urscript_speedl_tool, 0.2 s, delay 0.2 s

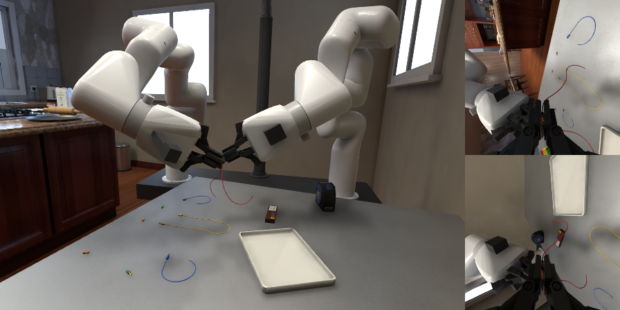R -39 135 563, 87 48 11, -48 87 3, 4. L 0 134 613, -87 48 -6, 48 88 -2, 4. Camera 1113, 0 22 98, 100 -2 0

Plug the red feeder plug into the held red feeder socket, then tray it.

speedl(in_tool([0.000, 0.000, 0.000, 0.00, 0.00, 0.00]), a=5) # right
rq_move(255) # right
speedl(in_tool([-0.015, 0.001, 0.002, 0.00, 0.00, 0.00]), a=5) # left
rq_move(255) # left
